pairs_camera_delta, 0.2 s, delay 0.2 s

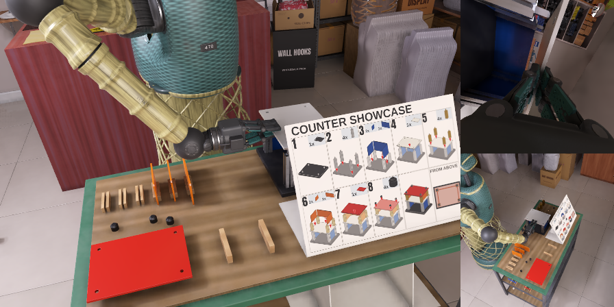R 116 -69 1068, 97 -18 16, -7 -83 -55, 6. Camera 1491, -8 -83 -56

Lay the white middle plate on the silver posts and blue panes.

position x=+1 y=+2 z=+5 rotation rx=+1.0 ry=+0.0 rz=-1.1 grip=-6
